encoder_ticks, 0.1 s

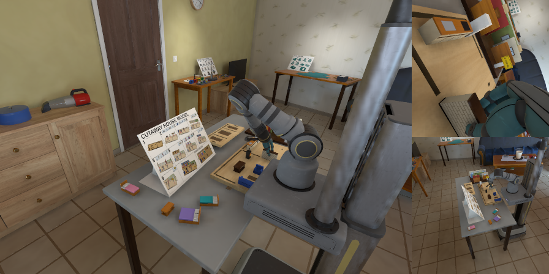R joints -21 55 -59 131 12 13 48, 241 -286 47, -34 -1 -94, 1 -100 1, 9, tips 12 28 105, 19 50 105, 5 50 105. Torso joints 576. Base. Camera -20 712 637, 50 -73 -46, -82 -58 2
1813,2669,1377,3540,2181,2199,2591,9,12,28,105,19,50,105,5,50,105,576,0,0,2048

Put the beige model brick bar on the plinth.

1815,2678,1381,3534,2181,2204,2592,0,13,43,100,18,43,103,5,43,102,576,0,0,2048
